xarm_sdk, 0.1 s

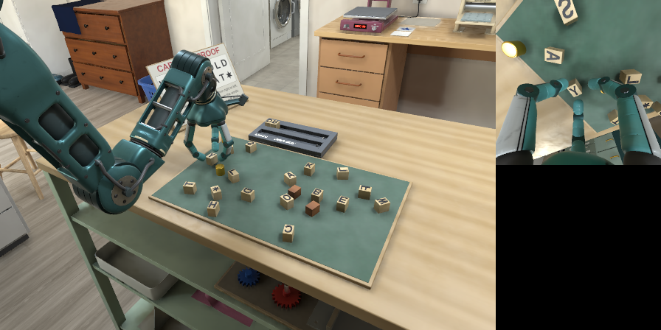R 487 7 43, 0 0 -100, -91 -41 0, 38, tips 0 -27 152, 23 14 153, -23 13 152. Base. Camera -90 -481 494, 69 46 -55, 52 -85 -6
arm.set_servo_cartesian([486.6, 7.5, 42.7, 179.9, 0.0, -65.7])
arm.set_gripper_position(217)
arm.move_thumb(0.0, -27.4, 152.5)
arm.move_index(23.4, 13.5, 152.6)
arm.move_middle(-23.4, 13.5, 152.1)
base.move(0.0, 0.0, 0.0)

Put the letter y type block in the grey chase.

arm.set_servo_cartesian([486.5, 8.0, 34.4, 179.9, 0.0, -65.7])
arm.set_gripper_position(210)
arm.move_thumb(0.0, -26.7, 152.4)
arm.move_index(22.1, 12.5, 152.7)
arm.move_middle(-22.5, 12.8, 152.1)
